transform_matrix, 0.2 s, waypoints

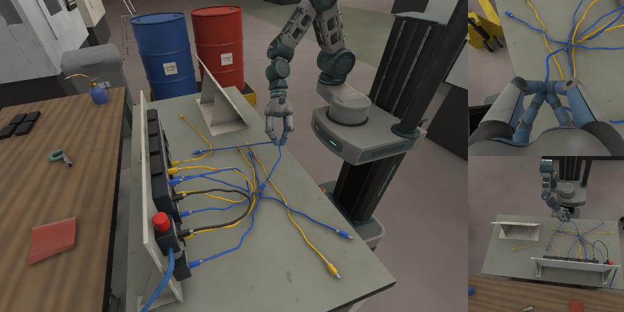R 364 27 105, 20 59 -78, 50 -74 -44, 7, tips 0 -13 157, 13 0 158, 0 13 157, -14 0 157. Base. Camera 693 653 632, -18 -74 -65, -96 28 -6
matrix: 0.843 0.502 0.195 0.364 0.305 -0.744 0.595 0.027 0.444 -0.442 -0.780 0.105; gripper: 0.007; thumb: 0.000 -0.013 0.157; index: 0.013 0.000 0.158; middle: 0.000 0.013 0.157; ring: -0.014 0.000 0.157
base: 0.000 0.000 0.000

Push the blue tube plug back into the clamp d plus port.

matrix: 0.818 0.555 0.150 0.358 0.367 -0.704 0.608 0.046 0.443 -0.442 -0.780 0.103; gripper: 0.000; thumb: 0.000 -0.001 0.151; index: -0.004 0.000 0.148; middle: 0.000 -0.003 0.147; ring: 0.003 0.000 0.148
